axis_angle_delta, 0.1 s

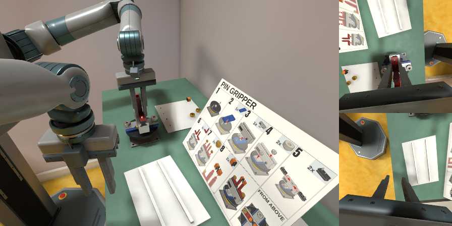R 485 -218 148, 0 0 -100, 99 10 0, 44. L 530 109 140, 0 0 -100, -94 -35 0, 21. Base. Camera 666 -472 519, -4 84 -55, 100 2 -3

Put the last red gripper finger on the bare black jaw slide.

right position: 0.0 0.0 0.0
left position: 0.0 0.0 -0.2; rotation: 0.87 0.49 -0.07 0.2; gripper: 3.8
base: 0.0 0.0 0.0
